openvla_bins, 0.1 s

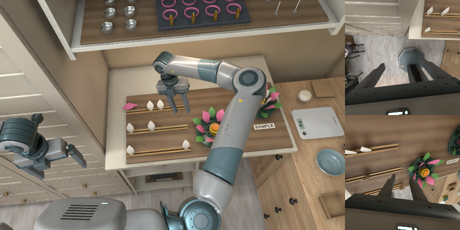R 42 -22 1146, 28 68 67, 93 -2 -37, 49. L -364 178 838, 4 50 86, 96 -24 10, 128. Base. Camera 1120, -4 -50 -86

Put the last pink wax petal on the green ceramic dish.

109 121 135 141 142 147 98 128 128 128 128 128 128 255 128 128 128
